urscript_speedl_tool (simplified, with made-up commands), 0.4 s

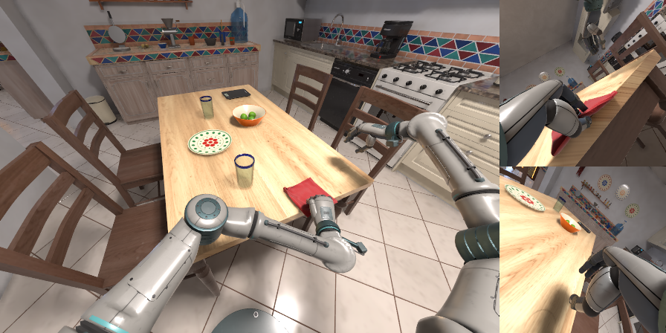R 427 410 563, -14 96 25, -46 -28 84, 45, tips 15 18 122, 21 77 123, 4 77 123, -13 78 119, -28 79 107. L 257 532 355, 8 77 63, -9 64 -76, 1, tips 15 -40 122, 21 -59 122, 4 -53 124, -13 -50 120, -27 -54 107. Camera 545, 0 69 73, 100 0 0

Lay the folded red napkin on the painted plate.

right: speedl(in_tool([-0.001, -0.001, 0.000, 0.00, 0.00, 0.00]), a=5)
right: rq_move(133)
right: set_thumb([0.000, 0.000, 0.000])
right: set_index([0.000, 0.000, 0.000])
right: set_middle([0.000, 0.000, 0.000])
right: set_ring([0.000, 0.000, 0.000])
right: set_little([0.000, 0.000, 0.000])
left: speedl(in_tool([-0.026, -0.062, -0.008, -0.21, 0.01, 0.00]), a=5)
left: rq_move(255)
left: set_thumb([-0.001, 0.004, 0.000])
left: set_index([0.000, 0.001, 0.000])
left: set_middle([0.000, 0.005, -0.002])
left: set_ring([0.000, 0.000, 0.000])
left: set_little([-0.002, -0.005, 0.001])
